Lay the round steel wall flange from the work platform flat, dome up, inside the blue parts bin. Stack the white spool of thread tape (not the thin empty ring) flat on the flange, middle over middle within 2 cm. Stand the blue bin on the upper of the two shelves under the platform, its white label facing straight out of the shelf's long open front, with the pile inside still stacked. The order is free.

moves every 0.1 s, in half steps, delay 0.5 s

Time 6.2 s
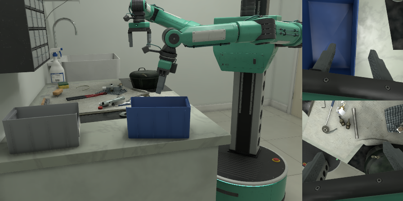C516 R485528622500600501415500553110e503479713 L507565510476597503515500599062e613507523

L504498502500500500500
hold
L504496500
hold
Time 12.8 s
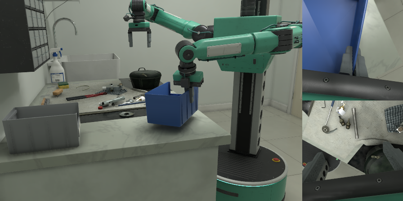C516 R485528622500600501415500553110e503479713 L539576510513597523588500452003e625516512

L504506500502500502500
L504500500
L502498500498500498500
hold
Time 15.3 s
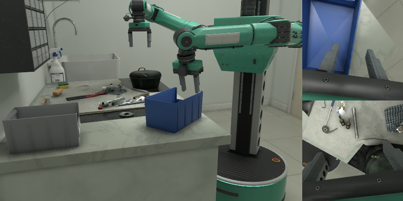C516 R485528622500600501415500553110e503479713 L539564510516597521579500439051e623508514

R508558488472490498500e506546532 L551494559490516508500
R508568484468490498500e520524538 L561494571490520510500
R508572480468490496500 L565498575490524510500
R506578474468488494500 L563502575490524512500
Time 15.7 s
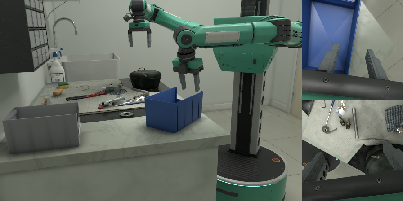C516 R485528622500600501415500553110e503479713 L539563510516597521579500439051e623508514

R502582460472484494500 L561514575492524512500
R499582448476480494496 L559526573492526514500
R495578434484476496500 L555540569492526514500
R493570426494474498497 L551552565492526514500
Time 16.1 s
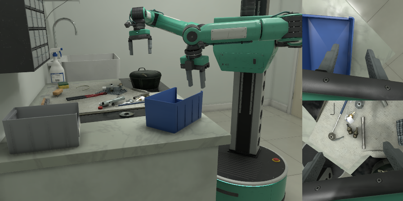C516 R486540619503598482412511547110e505487720 L549562521512599512572500430051e635504506

R489560418502470502500 L547564557494526514500
R483550414508468506497 L541572551494526514500
R481542412512468510500e456652373 L537578546494524514500
R479534410516468512497e468622360 L533580544496522514500
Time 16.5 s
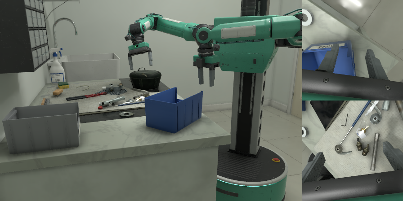C516 R486557610512592463409525532106e503494720 L562565537504600502557500418051e646503501

R477526410518468514500e478590356 L533578544496522516500
R477522410518470516497e486560356 L533574542496522514500
R475522410518470520500 L528560534498518512500
R471522412516470520500 L520542524500512508500
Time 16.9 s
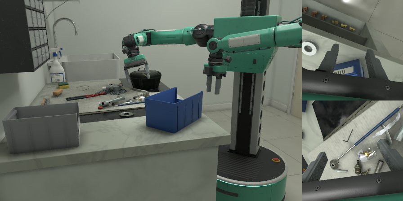C516 R483571593520592466404525510100e490524703 L572579550493600497540500408051e650509498

R471520414516472520500 L510520512500506504500
R473518418514474520496
R477514432510478518500
R483508454506484514500
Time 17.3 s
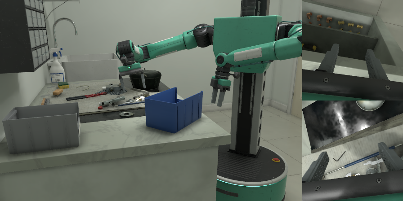C516 R478578573517597482402516489094e485544672 L578597559481598495524500403051e651519498

R490502478504492508500
R498498494
hold
hold
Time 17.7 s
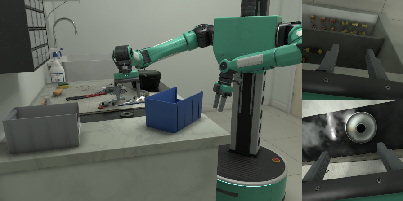C516 R472584553506600497405505469090e486547645 L581603563477597496518500402051e652524498

hold
hold
R502494502 L502500498
hold
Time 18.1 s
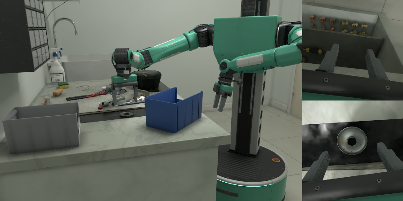C516 R469585546500600501408501462090e487547636 L581602563477597496518500402051e652524498

hold
hold
R504522504
R506546506
R504556506
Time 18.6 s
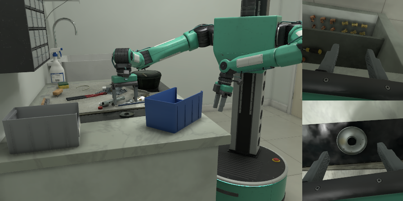C516 R469585546500600500408500462090e487546637 L581603562477597496518500402051e652524498

R502548504
R504542502
R504532502
R502518502
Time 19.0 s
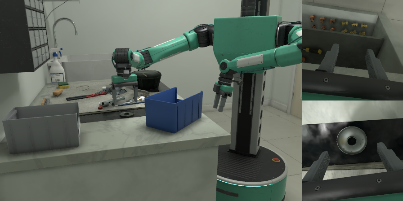C516 R469587547500600500408500462090e487547637 L581603562477597496518500402051e652524498

hold
L500498500
R502500500500500500500
hold
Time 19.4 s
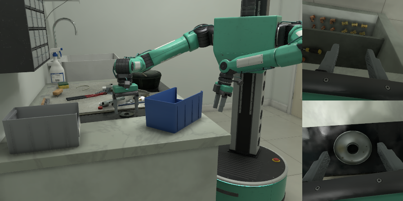C516 R469598547500600500408500462090e489552639 L581603562477597496518500402051e652524498

R502496500
R502494500500500500473
hold
hold
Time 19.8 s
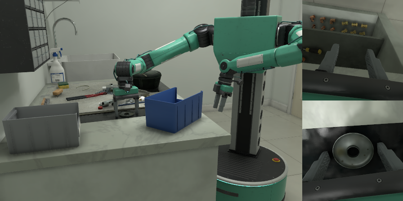C516 R470600547500600500408500462090e489553639 L581603562477597496518500402051e652524498

hold
hold
hold
R504492500
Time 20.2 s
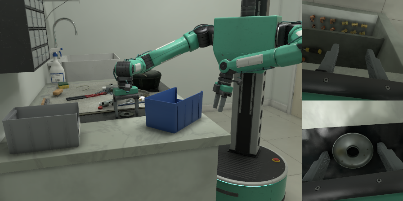C516 R469600547500600500408500462089e489553639 L580603562477597496518500402051e652524498

R512472498500496500500
R520446494500490500500e494478490
R528422488500486500500e492468484
R534408486500484500500
R542404483500482500500
R548408481500480500500e494456470
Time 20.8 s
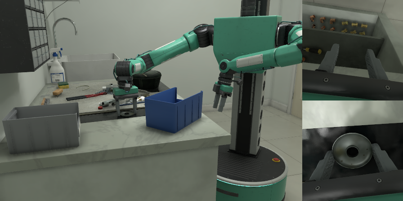C516 R470600547500600500408500462071e489552639 L580603562477597496518500402051e652524498

R560416475500480500500e494448468
R572428471500480500500e496442464
R584446465500478498500e501442458
R590462463500478498500e509460452
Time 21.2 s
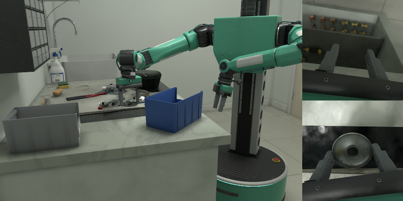C516 R475585545500600500412500453071e487547637 L580603562477597496518500402051e652524498

R594480461500480500500e515476450
R599492459500480500500e517474450
R598498461500480500500
R592498463500482500500
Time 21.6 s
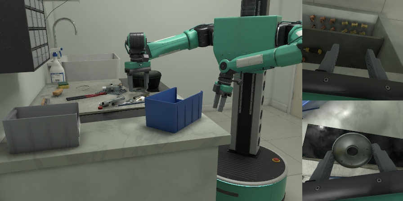C516 R487567540499600500420499440071e486536630 L580603562477597496518500402051e652524498

R574500469498486498500
R552500479498492498500
R528498490500496500500
R510498498500498500500
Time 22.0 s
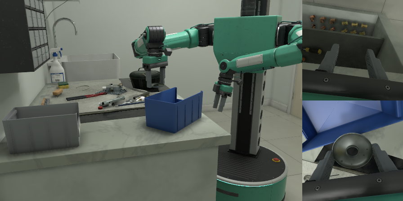C516 R507562531499600500430500428071e488528620 L580603562477597496518500402051e652524498

hold
hold
R506520500
R512544498500502500500
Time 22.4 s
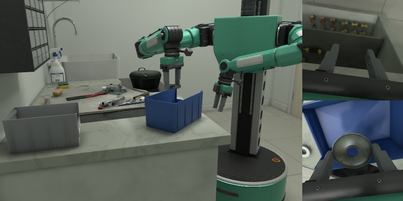C516 R523563525500600500438500421071e493528611 L580603562477597496518500402051e652524498

R512570496
R508586498
R504594502e506540506
R502590502e506536506
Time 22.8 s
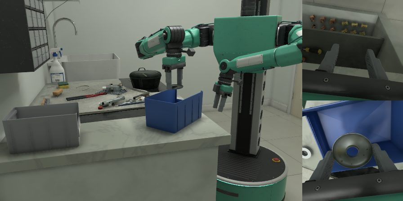C516 R524563524500600500439500421071e493529610 L580603562477597496518500402051e652524498

R500574502
R502558502
R502540502
R502524502500500502500
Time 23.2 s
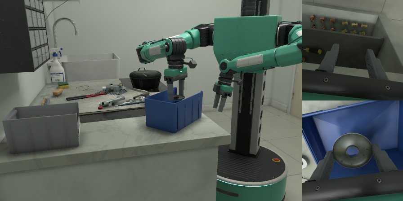C516 R526577523500600500438500421071e495536610 L580603562477597496518500402051e652524498

R502520500
R502518500
R500510502
R500506502
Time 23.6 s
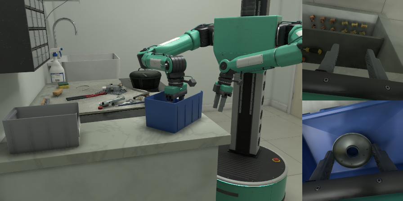C516 R526594523500600500438500421071e496543612 L580603562477597496518500402051e652524498

hold
hold
R500500502 L494480502500492498500
R500496502 L486458504500484496500
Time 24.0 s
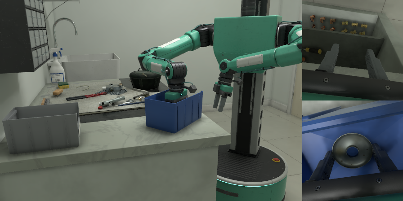C516 R526599523500600500438500421071e497545612 L580602562477597496518500402051e652524498

R500494502 L476438506502476492500
R502494502500500500515 L470430506502470490500
L458438507502468490500
R502492500 L448454509504468492500
R500470500 L434472511504470492500
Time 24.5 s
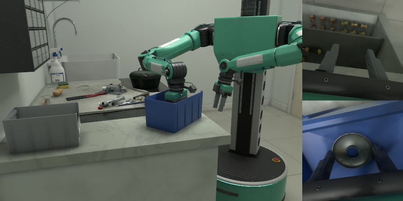C516 R526599523500600500438500421071e496545612 L580601562478597496521500402051e651523498

R502440500 L426484513504468492506
R502412500 L426492515506468492500
R502394500e492450490 L432496513506468492512
R500386500e492444490 L440496513506468494500
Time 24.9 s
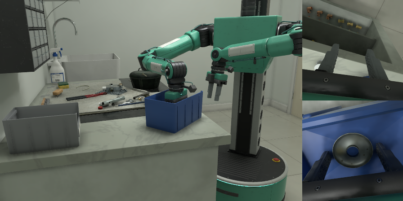C516 R526599523500600500438500421086e496545612 L573588563486599493541500409051e643516501

R492392502 L450494511506470496506
R462412502500496500500 L464494508506478496500
R430432499500490500500 L476494504504484498500
R406454501500488500500 L490496502
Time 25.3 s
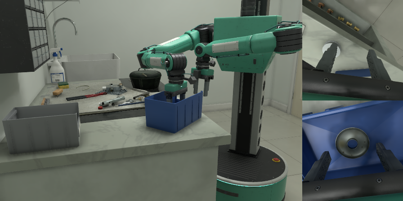C516 R526588523500600500438500421086e495540611 L557584566494600495561500421057e630515508

R398466501500488500500
R394470501500488502500
R394470501500488502500 L502498500500500500500
R394472503500488502500e496470506
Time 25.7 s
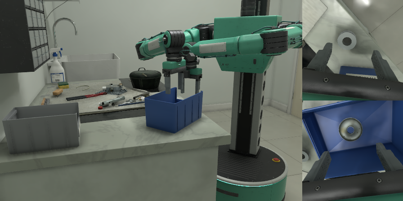C516 R522565523500600500439500421086e493529610 L546583568500600499577500436075e621517515

R396472503498488502500 Le500498500
R396470501498488502500
R400472501500488502500
R420478501500490502500
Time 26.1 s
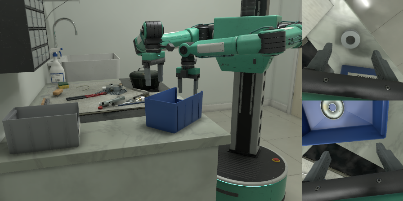C516 R500557523500600500447500415086e491524614 L544583568500600500579500439075e620517516

R444484501500492502500
R472488502
hold
hold
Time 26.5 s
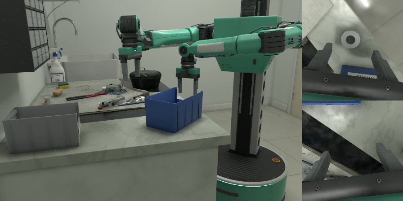C516 R477551524500600500455500411086e490517614 L544583568500600500579500439075e620517516

hold
hold
hold
R504498500
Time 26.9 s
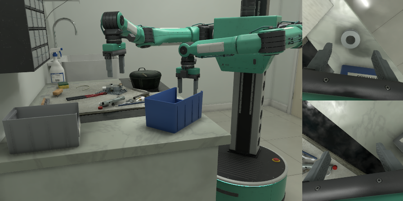C516 R463547524500600500461500408086e492513610 L544583568500600500579500439075e620517516

R504498498
hold
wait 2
L500526502
L498552502
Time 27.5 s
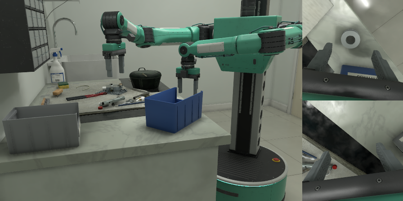C516 R463547524500600500460500408086e492513611 L544583568500600500579500439075e620517516

L498560502
L498556500
L500548500
L502536502
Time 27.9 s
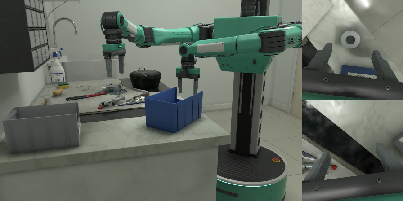C516 R463548523500600500460500408086e492513610 L544583568500600500579500439075e620517516

L502518502
hold
L502498500
L502498500500500500467
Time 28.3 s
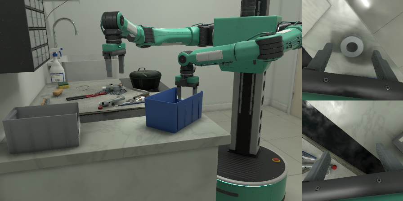C516 R463548523500600500460500408086e492513610 L543595569500600500579500439075e619524517

hold
hold
hold
hold
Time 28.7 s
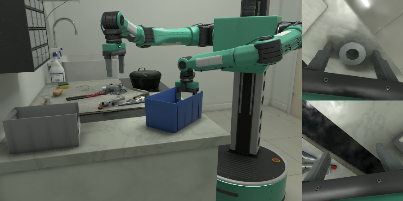C516 R463547523500600500460500408086e492513610 L543600569500600500579500439075e618527518

L502498500500500502495
hold
L502498500500500500500
hold
L502494500500498500500
